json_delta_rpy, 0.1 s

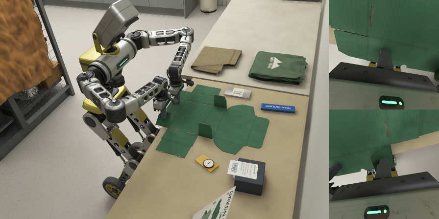R 371 -83 851, 0 -1 -100, 3 -100 1, 0. L 364 89 815, 0 0 -100, 3 -100 0, 0. Base. Camera 1005 -1095 1889, -40 65 -64, 89 45 -10

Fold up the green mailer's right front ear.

{"right": {"position": {"x": 0.3, "y": 4.0, "z": -7.3}}}
